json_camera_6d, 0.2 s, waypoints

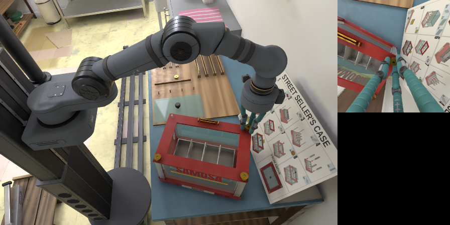R 290 51 790, 10 62 78, 58 -67 46, 22. Base. Camera 875, -10 -62 -77
{"arm": {"position": [0.290, 0.051, 0.790], "rotation": [-0.807, -0.408, 0.427, 0.582, -0.672, 0.458], "gripper": 0.022}, "base": [0.000, 0.000, 0.000]}

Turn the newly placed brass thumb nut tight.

{"arm": {"position": [0.290, 0.051, 0.790], "rotation": [-0.416, -0.685, 0.599, 0.904, -0.382, 0.192], "gripper": 0.000}, "base": [0.000, 0.000, 0.000]}
